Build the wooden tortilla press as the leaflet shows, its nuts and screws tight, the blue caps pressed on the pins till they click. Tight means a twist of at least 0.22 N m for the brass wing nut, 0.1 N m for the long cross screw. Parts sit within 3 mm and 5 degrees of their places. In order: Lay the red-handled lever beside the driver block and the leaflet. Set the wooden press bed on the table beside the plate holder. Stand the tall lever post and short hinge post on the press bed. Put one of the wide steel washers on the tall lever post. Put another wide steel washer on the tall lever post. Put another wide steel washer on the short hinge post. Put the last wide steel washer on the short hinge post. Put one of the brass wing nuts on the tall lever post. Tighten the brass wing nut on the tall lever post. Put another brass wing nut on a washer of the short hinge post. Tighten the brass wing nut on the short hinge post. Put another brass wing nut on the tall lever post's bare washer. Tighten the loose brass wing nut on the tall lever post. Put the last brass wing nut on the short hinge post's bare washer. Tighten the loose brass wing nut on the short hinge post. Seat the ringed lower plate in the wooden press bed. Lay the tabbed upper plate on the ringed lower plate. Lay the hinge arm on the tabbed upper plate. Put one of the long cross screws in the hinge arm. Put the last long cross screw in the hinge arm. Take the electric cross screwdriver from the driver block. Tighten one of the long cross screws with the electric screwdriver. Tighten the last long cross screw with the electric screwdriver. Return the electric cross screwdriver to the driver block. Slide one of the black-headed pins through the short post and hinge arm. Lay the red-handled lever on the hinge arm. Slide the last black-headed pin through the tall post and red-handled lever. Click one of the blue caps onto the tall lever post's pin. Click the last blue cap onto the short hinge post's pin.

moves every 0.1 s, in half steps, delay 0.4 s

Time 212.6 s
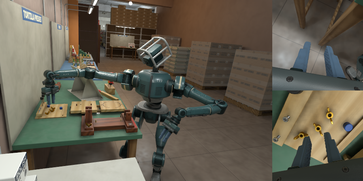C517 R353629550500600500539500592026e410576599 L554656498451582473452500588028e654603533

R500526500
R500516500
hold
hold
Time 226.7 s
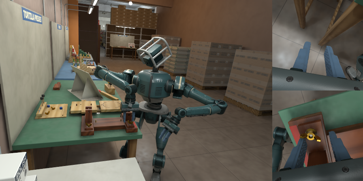C517 R498632505500600500403500474044e442563555 L554657498451582473452500588028e654603533

R462500536
R478500554
R498502558
R520502543
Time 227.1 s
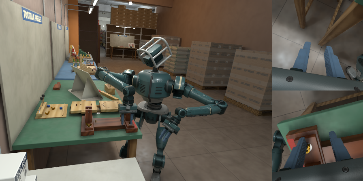C517 R494632498500600500403501474045e444565552 L555657498451582473452500588028e654603533

R535500519
R542500489
R538500464
R522500446
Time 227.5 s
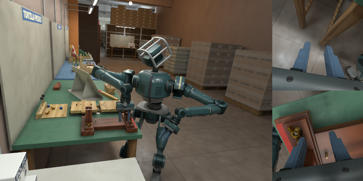C517 R491632508500600500403500475044e436564559 L554656498451582473452500588028e654603533

R504500443
R480500457
R463500480
R458500511e471494523
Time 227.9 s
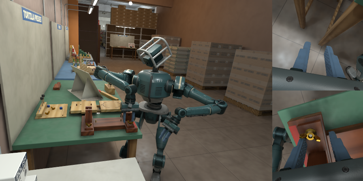C517 R498632505500600500403500474044e442563554 L554656498451582473452500588028e654603533

R460500535
R481500551
R499502556
R507502549
